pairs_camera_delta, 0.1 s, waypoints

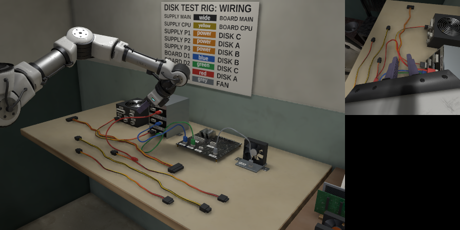R -120 -27 1219, -65 51 56, 35 -44 82, 24. Base. Camera 549, 0 -94 -34

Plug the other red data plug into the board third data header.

position x=-17 y=+6 z=-9 rotation rx=+2.1 ry=-30.2 rz=-10.4 | base forward=+0 left=+0 turn_left=+0.0
